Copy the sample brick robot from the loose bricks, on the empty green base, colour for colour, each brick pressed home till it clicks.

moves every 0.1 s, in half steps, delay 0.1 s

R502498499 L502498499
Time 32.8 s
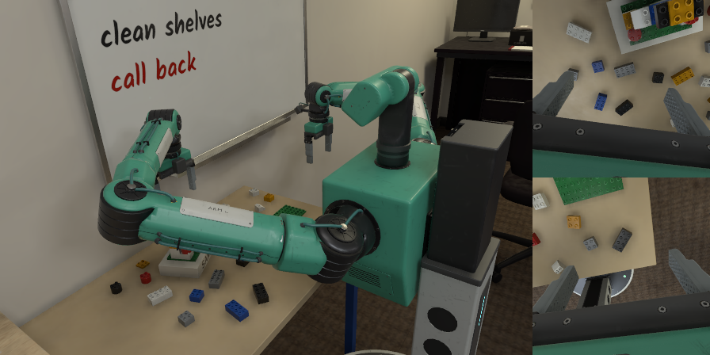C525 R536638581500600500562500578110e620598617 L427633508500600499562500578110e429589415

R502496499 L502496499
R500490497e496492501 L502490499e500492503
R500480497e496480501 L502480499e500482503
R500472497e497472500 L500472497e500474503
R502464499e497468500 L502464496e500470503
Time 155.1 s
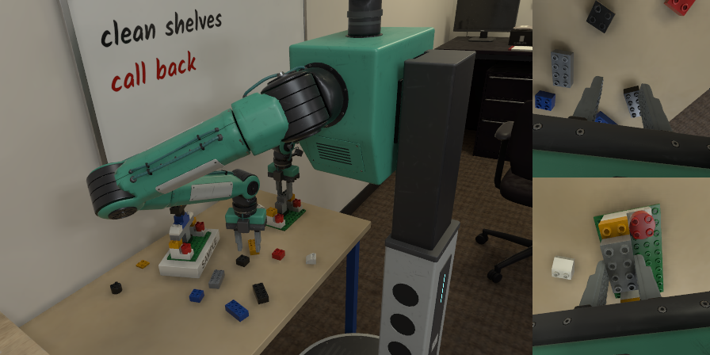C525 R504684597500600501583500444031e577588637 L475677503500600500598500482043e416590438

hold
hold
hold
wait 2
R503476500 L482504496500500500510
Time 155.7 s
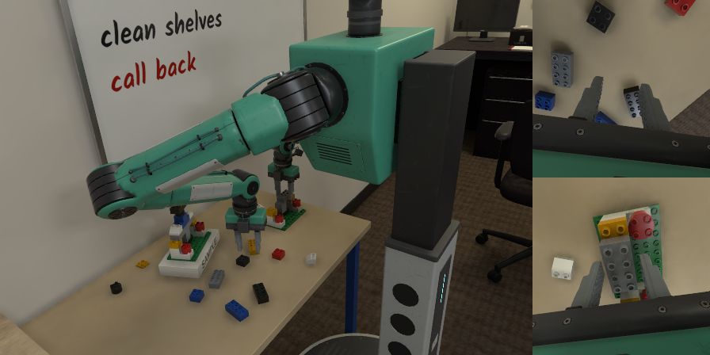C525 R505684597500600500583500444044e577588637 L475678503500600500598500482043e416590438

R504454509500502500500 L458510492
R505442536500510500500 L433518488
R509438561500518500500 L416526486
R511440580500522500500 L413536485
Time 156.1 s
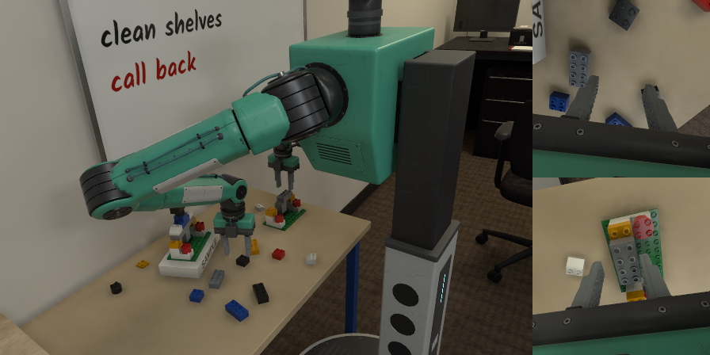C525 R505675603500600500580500439044e580584638 L464681501500600500598500482053e416587433

R514444590500522500500 L422542487
R514448595500522500500 L448538492e501498494
R513450596500522500500 L476530495e499502506
R514458597500524500500 L493516498
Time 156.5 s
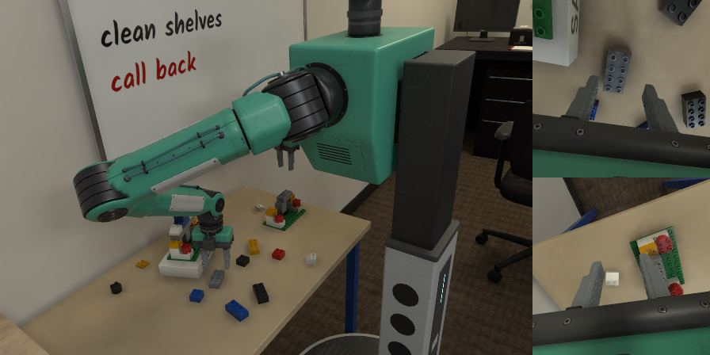C525 R508661625500600500567500426044e593574641 L449690499500600500598500482053e416585428

R515470592500522500500e524478502
R512492572500518500500e508486501 L502500499
R507512545502514499500
R503514520502508499500
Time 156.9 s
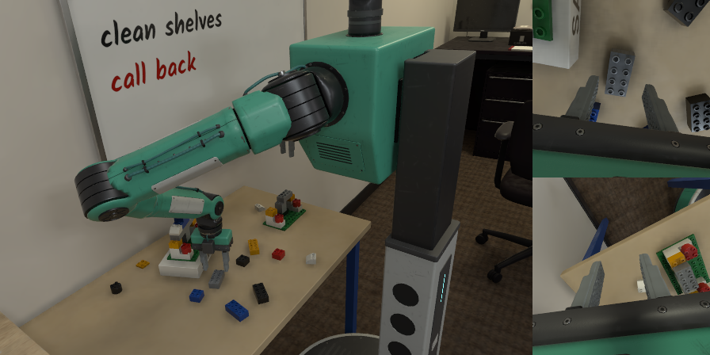C525 R511659640500600499556500417044e597570641 L449691499500600500598500482053e416585428

R501504504
hold
hold
hold
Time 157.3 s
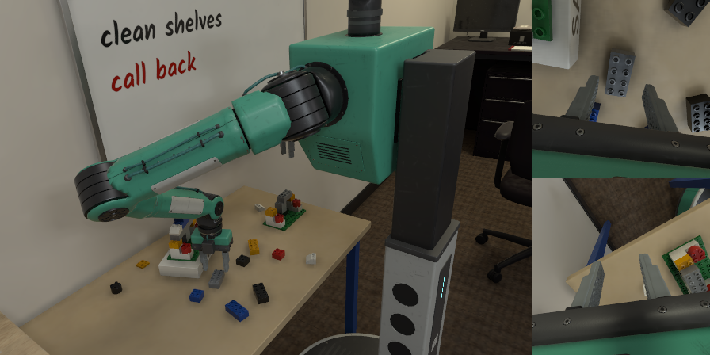C525 R511660642500600500555500416044e597571641 L449691499500600500598500482053e416585428

hold
R502498496
hold
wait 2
L499516498
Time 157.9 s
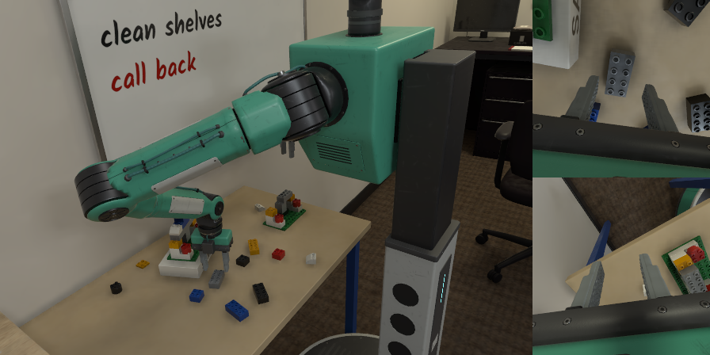C525 R511660642500600500555500416044e597571641 L449691499500600500598500482053e416585428

L497534500
L497542500
L497538500
L500528497
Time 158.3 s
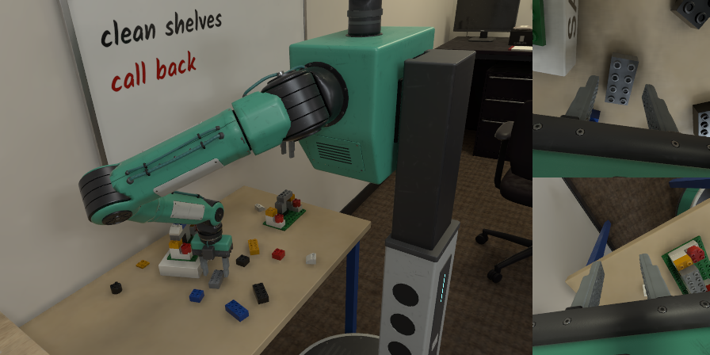C525 R511660642500600500555500416044e597571641 L449697499500600500598500482053e417588430

L502514499
L502506499
hold
hold
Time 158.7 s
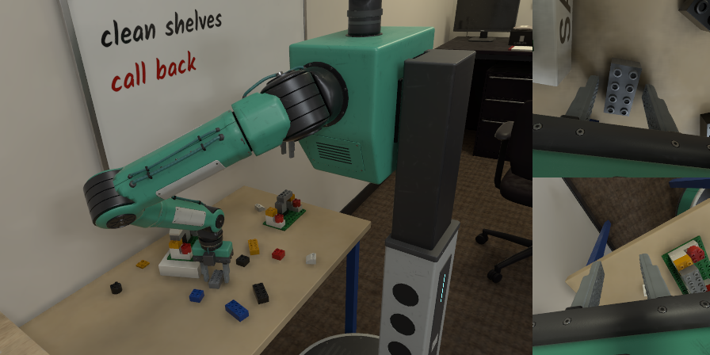C525 R511660642500600500555500416044e597571641 L449701499500600500598500482053e417591431

L502498499500502500460
L502498499500502500460
L500498500500500500460
L500498500500500500490
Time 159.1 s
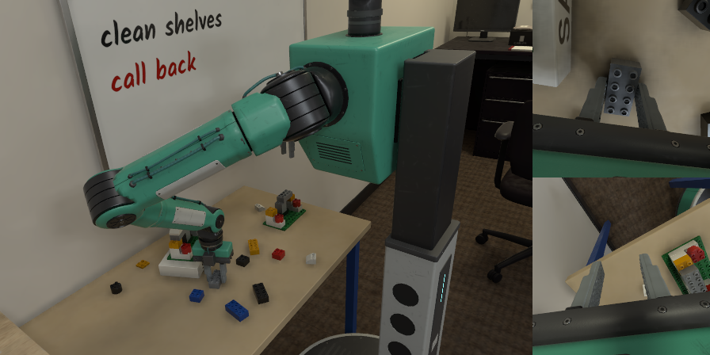C525 R511660642500600500555500416044e597571641 L449701499500600500598500481031e417591431

L502498499501500502490
L500500497501500502490
L500500497
hold
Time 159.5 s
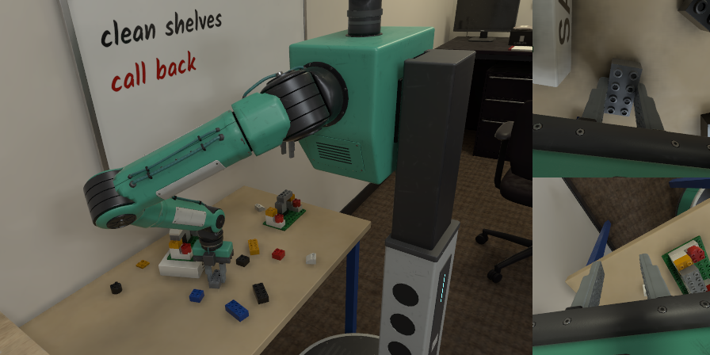C525 R511660642500600500555500416044e597571641 L449701499500600500598500481031e417591431

hold
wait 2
L505478506
L513458517
L527454542500504500500
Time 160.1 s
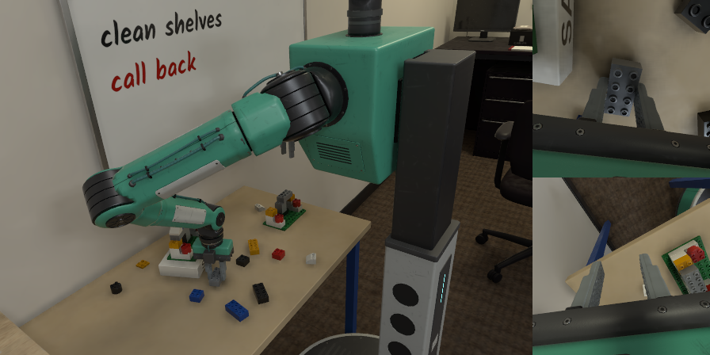C525 R511660642500600500555500416044e597571641 L449698500500600501598500481031e417590431

L541458567499510498500e491496570
L550462585499512498500
L553466593500512500500
L554470594500512500500
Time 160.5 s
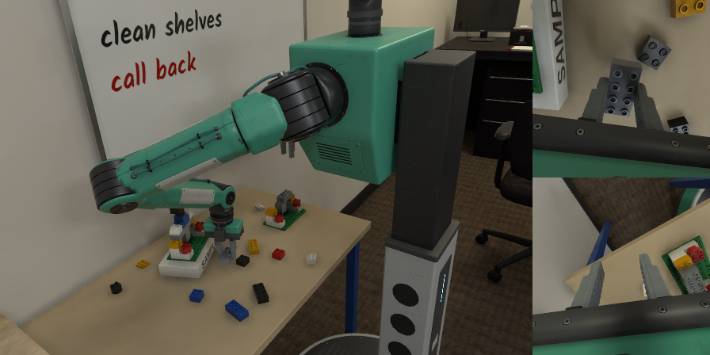C525 R511660642500600500555500416044e597571641 L459689519500600500596500473031e416590448

L555474592500512500500e514508605
R500498497 L555476592501512502500
L554476594501514502500
L554476594500514500500
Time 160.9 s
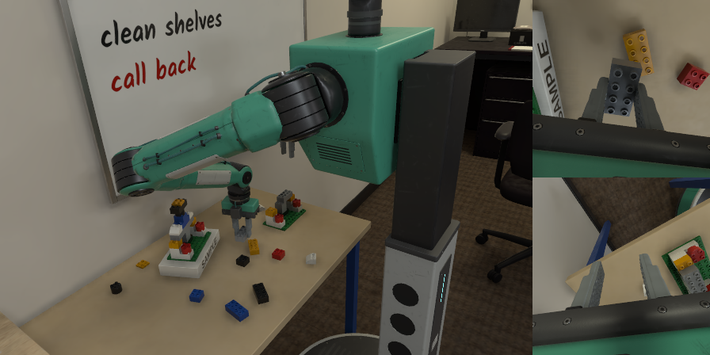C525 R511660642500600500555500416044e597571641 L471684539500600500593500464031e420592470

L556478596502512499500e537502598
L556480593502512499500e543500596
L556480593502512499500e548500592
L554482594501512502500
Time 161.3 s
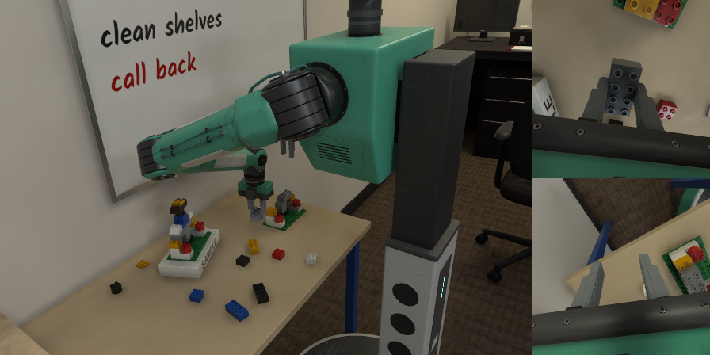C525 R511660642500600500555500416044e597571641 L482680558500600500590499456031e427592486

L552488591501512502500
L549496581502512499500
L540504565502512499500
L522514536501510502500
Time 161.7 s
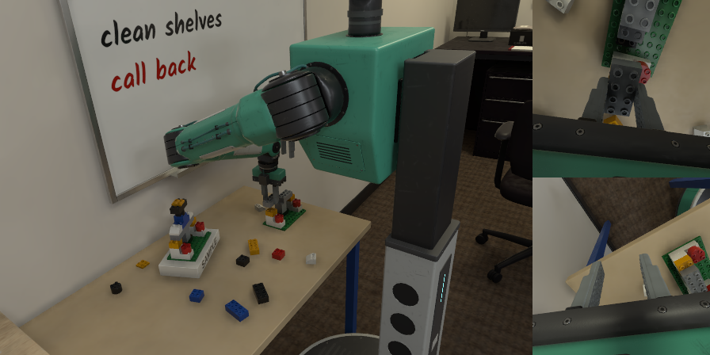C525 R511660642500600500555500416044e597571641 L493679577500600500586499448031e439593504

L508520511501508502500
L500514500
hold
hold
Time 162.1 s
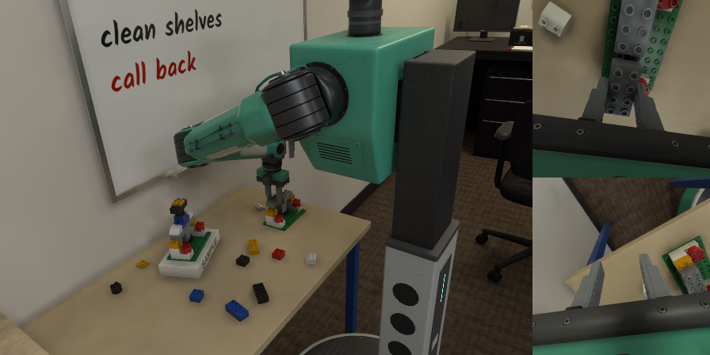C525 R511660642500600500555500416044e597571641 L495682581500600500583500444031e444596508

hold
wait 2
L499498496
hold
hold
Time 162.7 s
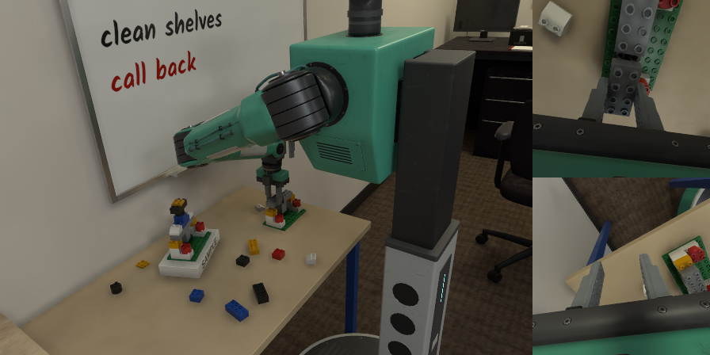C525 R511660642500600500555500416044e597571641 L495682581500600500583500444031e444596508

hold
L507504502
L512508509
L509508506
L503506500
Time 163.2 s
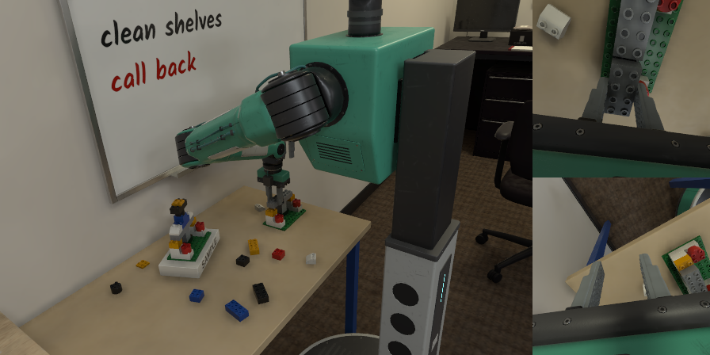C525 R511660642500600500555500416044e597571641 L496683582500600500583500444031e446596509

L500504497
L500504497
L500508497e505502504
L500512497e505502504
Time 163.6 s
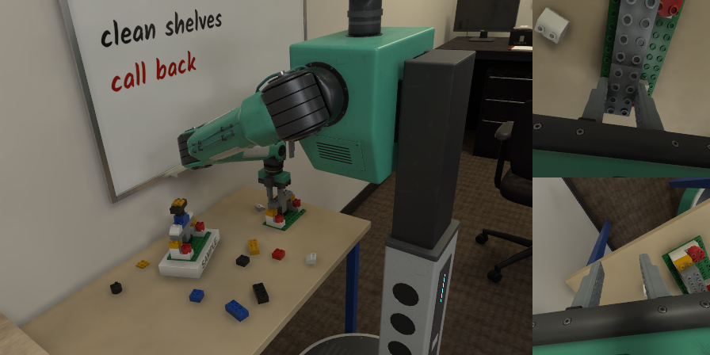C525 R511660642500600500555500416044e597571641 L496685582500600500583500444031e447597509

L500516497
L500518497
L500518497
L500516497
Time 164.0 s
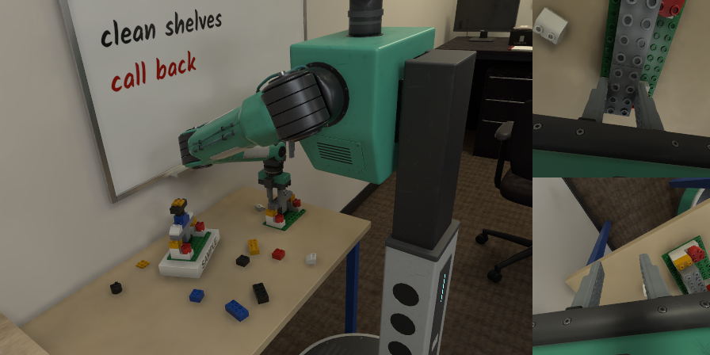C525 R511660642500600500555500416044e597571641 L496685582500600500583500444031e447597510

L500508497
L500500497
L500498497
hold
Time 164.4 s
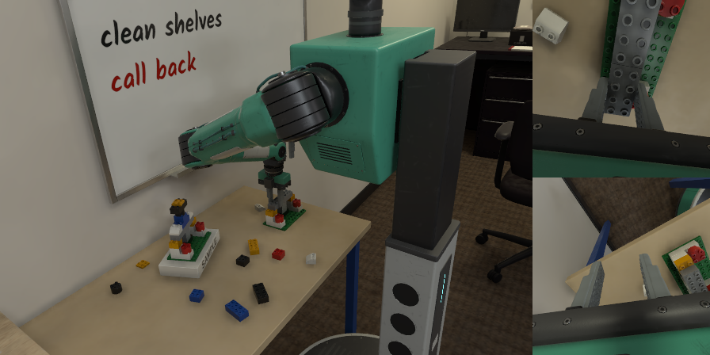C525 R511660642500600500555500416044e597571641 L496685582500600500583500444031e447597510

hold
hold
L500498497500500500513
hold
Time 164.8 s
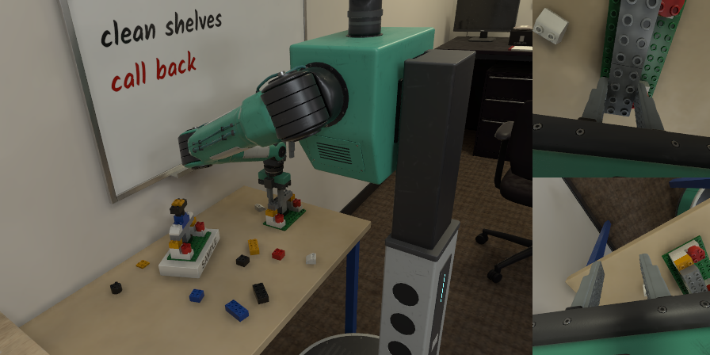C525 R511660642500600500555500416044e597571641 L496685582500600500583500444031e447597510

hold
hold
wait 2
L501476494
L499454488500498500500
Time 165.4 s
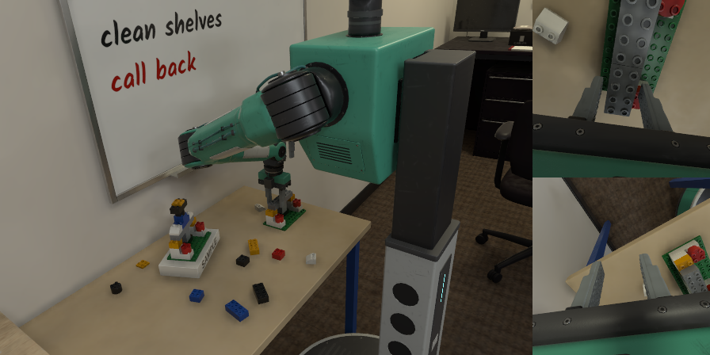C525 R511660642500600500555500416044e597571641 L496685582500600500583500444044e447597510

L491446464500486500500
L483452435500476500510e448476459
L478466411500470500500e442484441
L475480401500470500500e443494428
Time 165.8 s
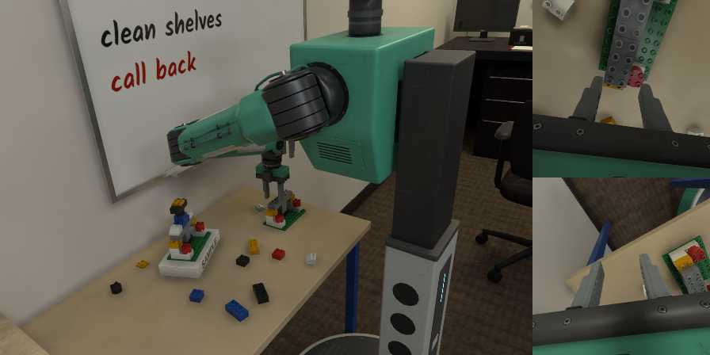C525 R511660642500600500555500416044e597571641 L494675575500600500588500453049e439592505

L474492397499470498500e448502422
L474498397499470498500
L476504395500470500500
L476506395500470500500
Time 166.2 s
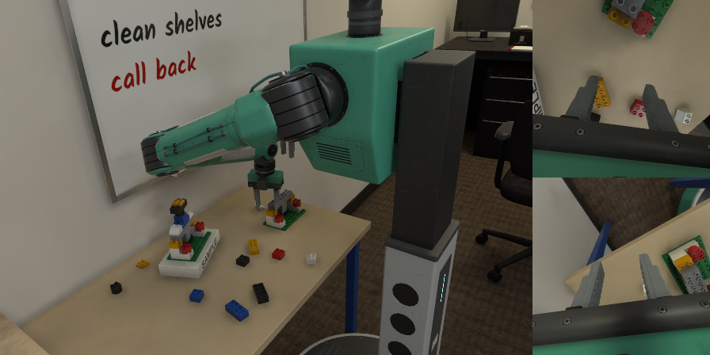C525 R511660642500600500555500416044e597571641 L488673554500600500597500474054e427592488

L474508397500470500500
L474510397500470500500e474502407
L474510397499470498500e477498404
L474512397499470498500e482500398
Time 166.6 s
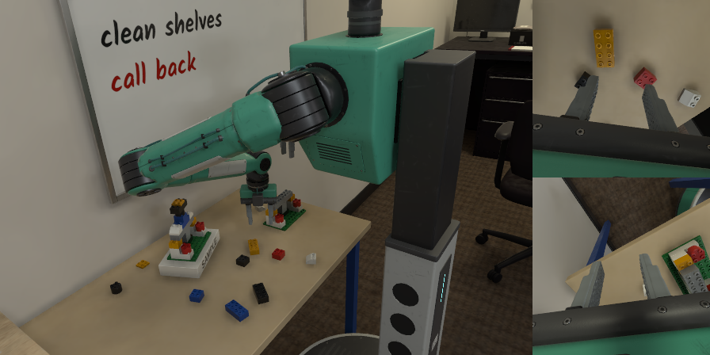C525 R511660642500600500555500416044e597571641 L483675532500600501600500497054e420594467

L475514398500470500500e488502396
L474514397498470501500e494498394
L474514397498470501500e499492390
L474514399500470500500e505486388
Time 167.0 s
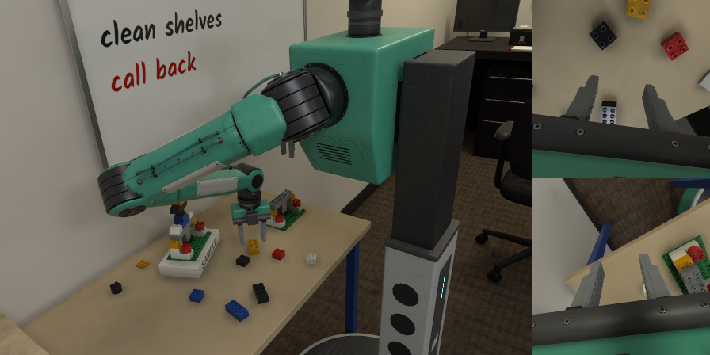C525 R511660642500600500555500416044e597571641 L477678509500600500598500519054e417594444

L475518398500470500500e511484386
L475520398500470500500e516480389
L474522399500470500500
L475524401500470500500
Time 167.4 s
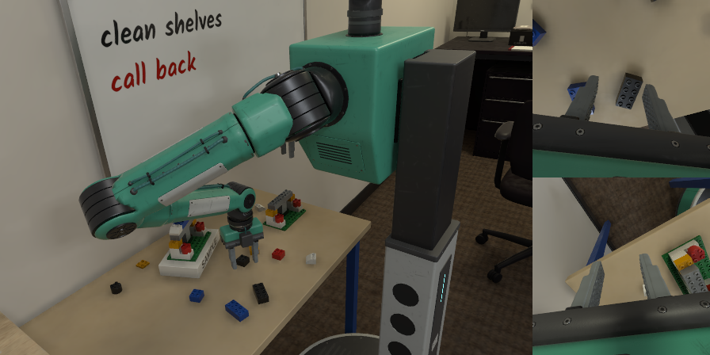C525 R511660642500600500555500416044e597571641 L471681488500600500591500541054e420590419

L478526411500470500500
L482528423500472500500
L487528447500476500500
L491524469500480500500
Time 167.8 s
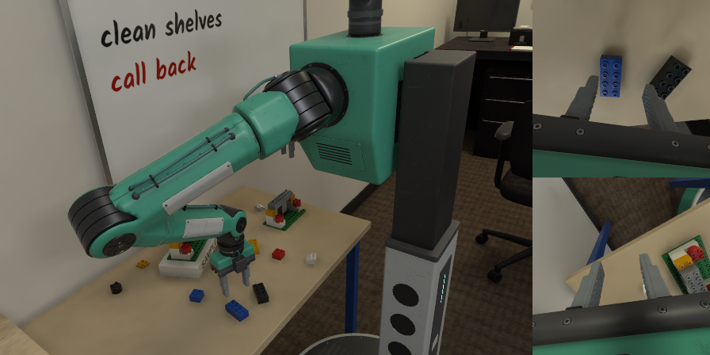C525 R511660642500600500555500416044e597571641 L466687468500600500580500560054e426585399

L497514487
hold
L502500499
hold
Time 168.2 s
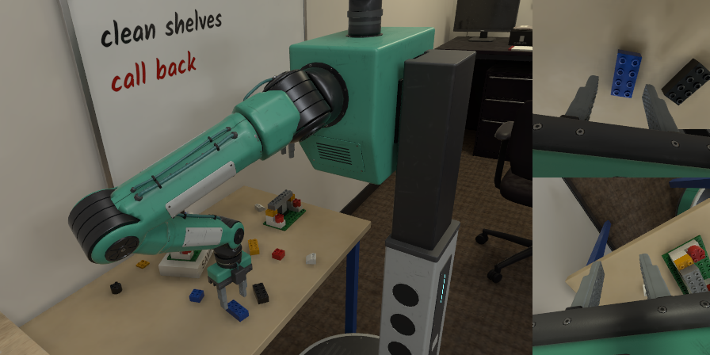C525 R511660642500600500555500416044e597571641 L465691464500600500574500567054e428585395

hold
hold
hold
L501500502
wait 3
L506516501e495510516
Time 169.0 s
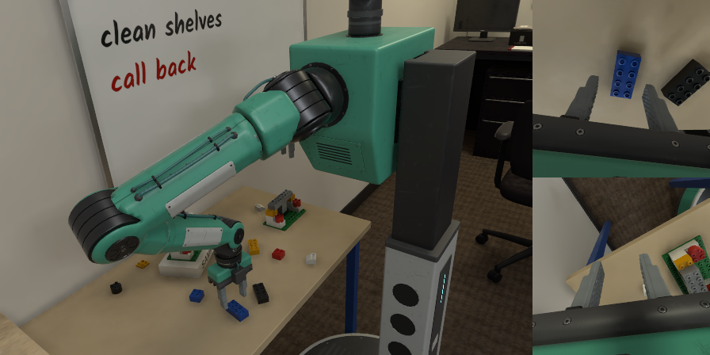C525 R511660642500600500555500416044e597571641 L465691464500600500574500567054e428585396

L508534504
L506542505
L503538500
L503526498
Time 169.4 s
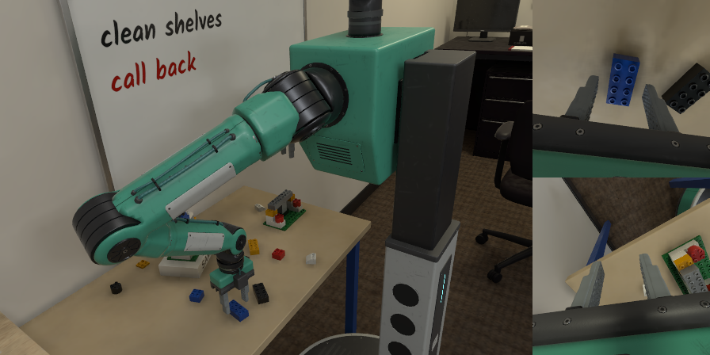C525 R511660642500600500555500416044e597571641 L466697465500600500574500567054e427589399

L503514498
L502506499
hold
hold
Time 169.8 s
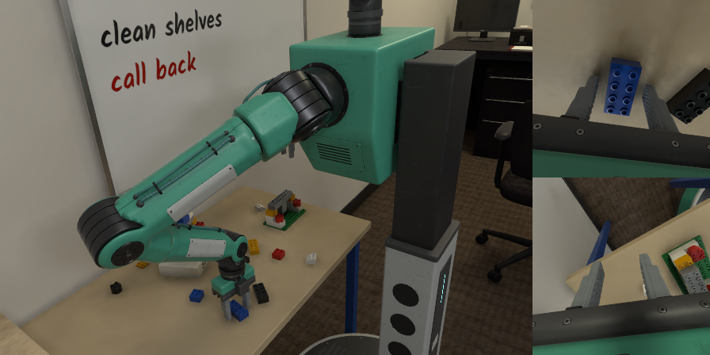C525 R511660642500600500555500416044e597571641 L466701465500600500574500567054e428591400

L502500499500498500460
L502500499500498500460
L502498499500500500460
L502498499500500500469
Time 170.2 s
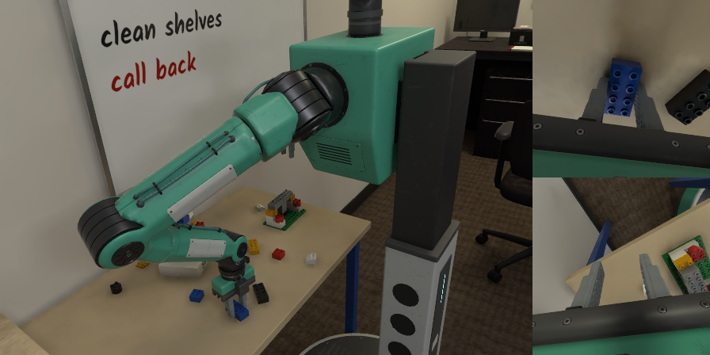C525 R511660642500600500555500416044e597571641 L466701465500600500573500568031e428591401

hold
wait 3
L503480508
L506460521501504502500
L515456549500514500500e482500539
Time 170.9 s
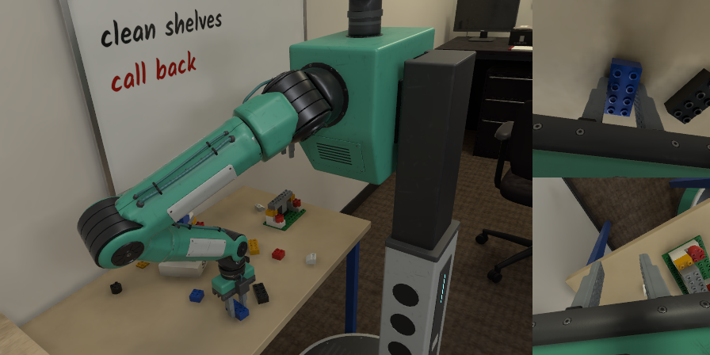C525 R511660642500600500555500416044e597571641 L467700466500600500573500568031e428591400

R502498499 L523462576500524500500e474516575
L526466593498528501500
L531470600500530500500
L530472603500530500500
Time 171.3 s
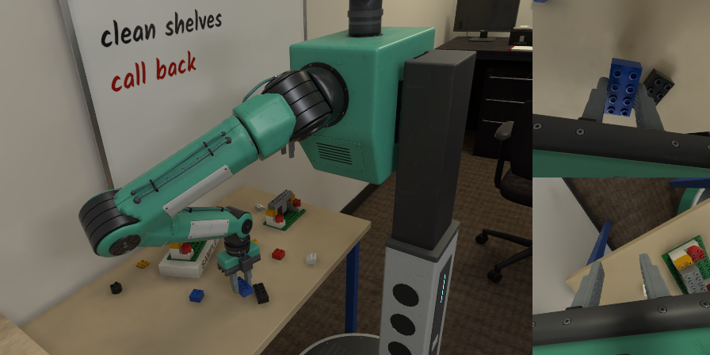C525 R511660642500600500555500416044e597571641 L470691481500600500583500556031e423593413

L530474603500530500500e484518618
L532474604500530500500e489512621
L530476603500530500500e497508618
L530478603500530500500e502504614
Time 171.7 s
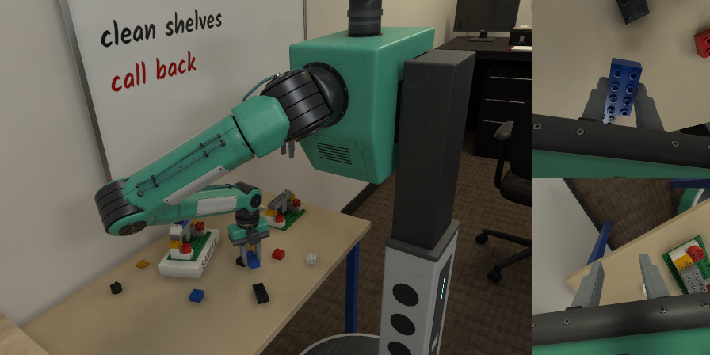C525 R511660642500600500555500416044e597571641 L477686504500600500593500536031e420598438

L530478603502530499500e508500612
L530478603502530499500e514496610
L530478603501530502500
L529478604501530502500
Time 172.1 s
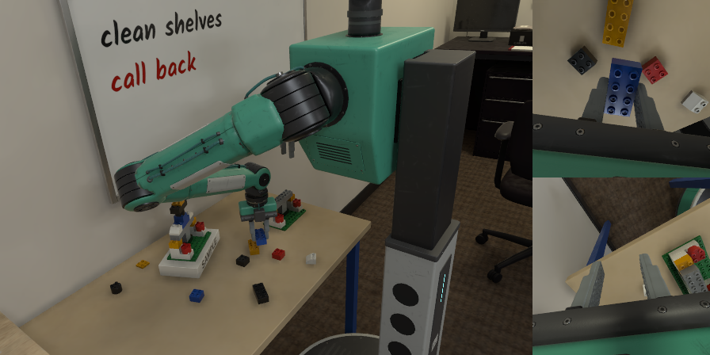C525 R511660642500600500555500416044e597571641 L484681529500600500599500510031e423598469

L529480604502530499500
L529482601502530499500
L529480601501530502500e538482597
L529482604501530502500e544480594
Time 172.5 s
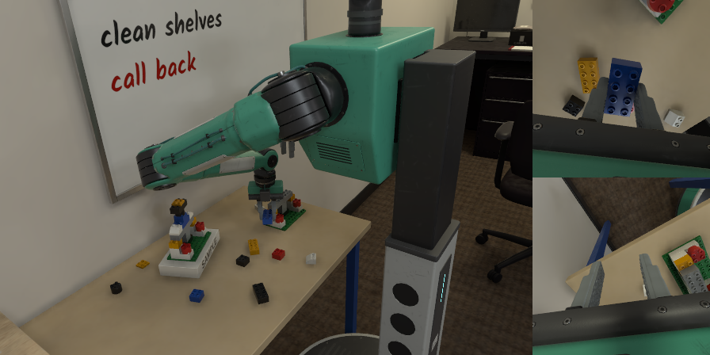C525 R511660642500600500555500416044e597571641 L490678550500600500600500490031e428597484

L529484604500530500500e549484588
L530486603502530499500e555488582
L531488600502530499500
L525494589503530500500
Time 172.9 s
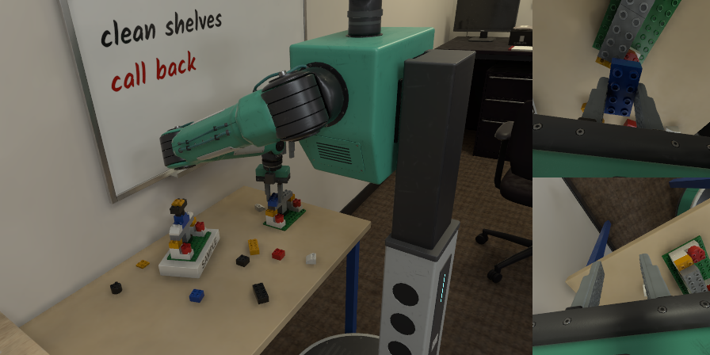C525 R511660642500600500555500416044e597571641 L496675573500600499595500468031e439593504

L519504571503530500500
L512514542501526502500
L504518515501520502500
L500514500
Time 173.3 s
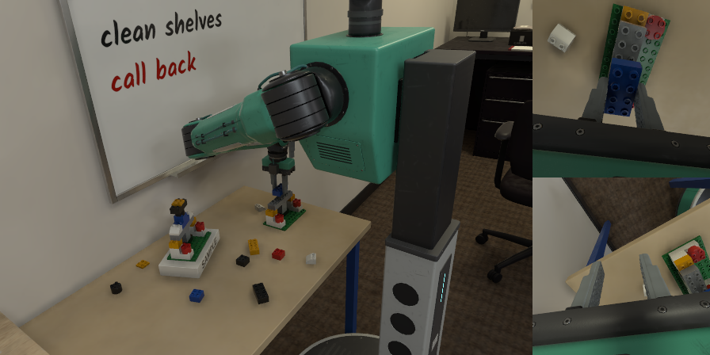C525 R511660642500600500555500416044e597571641 L501675589500600500585500448031e450593515

L499504496
hold
hold
hold
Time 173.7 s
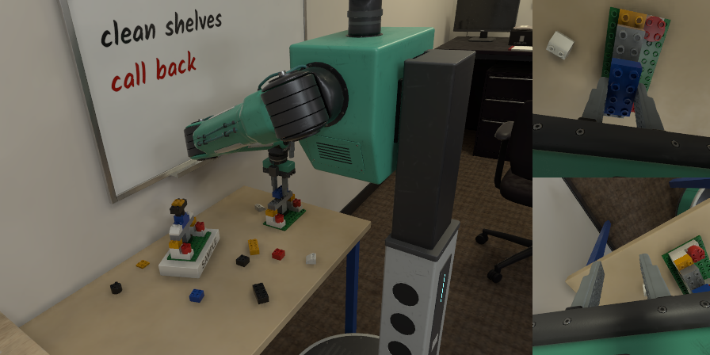C525 R511660642500600500555500416044e597571641 L501677589500600500583500444031e450594515

hold
L499498496
hold
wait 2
L500504497500502500500
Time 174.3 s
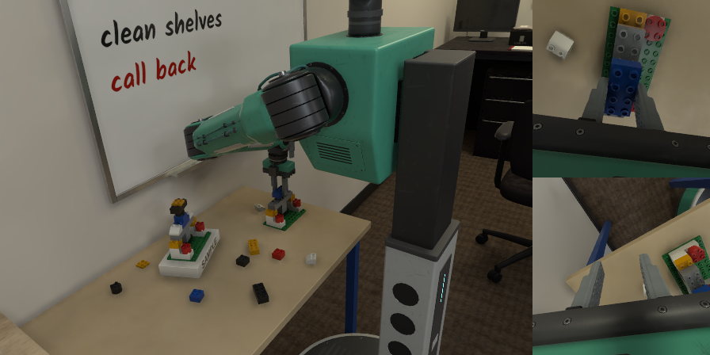C525 R511660642500600500555500416044e597571641 L501677589500600500583500444031e450594515

L499510496
L499510496
L500504497
L500502497
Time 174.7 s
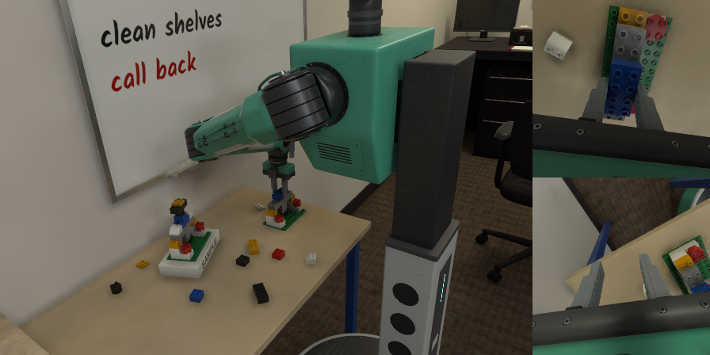C525 R511660642500600500555500416044e597571641 L500679589500600500583500444031e451595515

L500504497
L500508497
L500512497
L500518497
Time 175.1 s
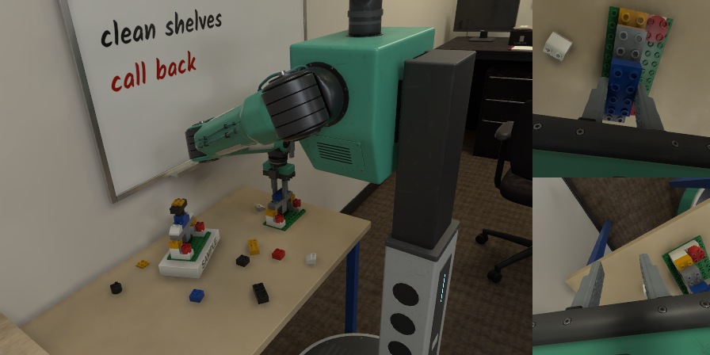C525 R511660642500600500555500416044e597571641 L501680589500600500583500444031e451595515

L500522497
L500522497
L500516497
L499508496
L499500496
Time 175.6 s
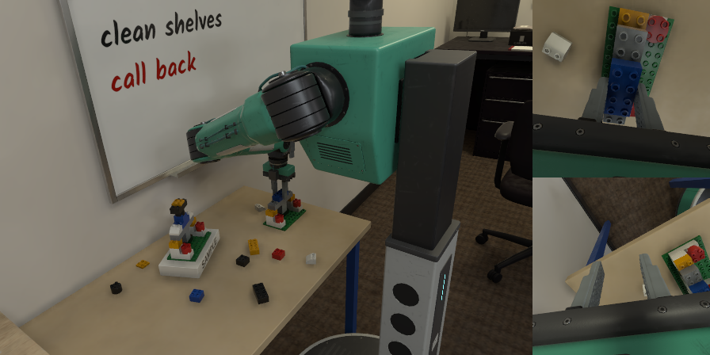C525 R511660642500600500555500416044e597571641 L501681589500600500583500444031e452596515

L500498497
hold
hold
hold
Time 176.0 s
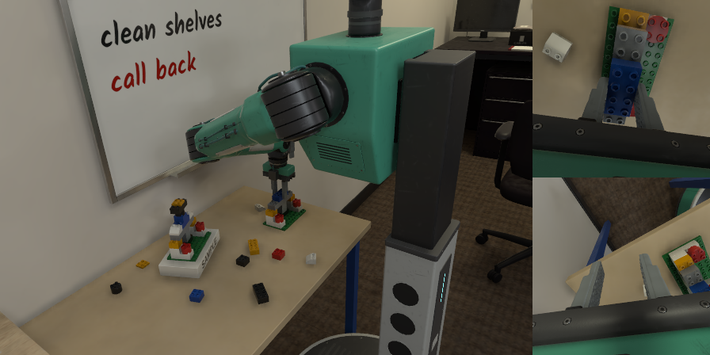C525 R511660642500600500555500416044e597571641 L500681589500600500583500444031e451596515

L502498496500500500513
hold
hold
hold
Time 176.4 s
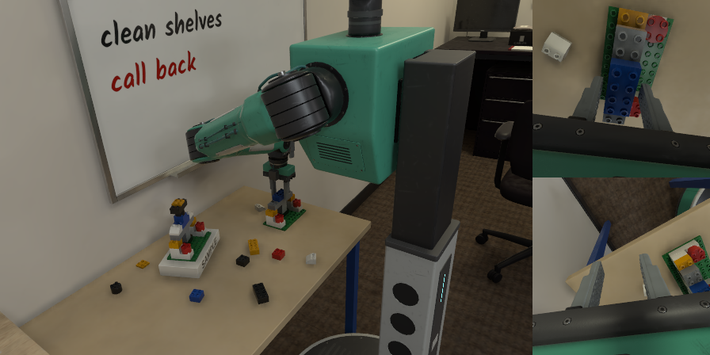C525 R511660642500600500555500416044e597571641 L501681589500600500583500444044e451596515

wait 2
R500498497500500500510 L499476496e494482505
R498500494 L496454491
R485508481 L486444468500496500500
R472518463 L476446443500492500500
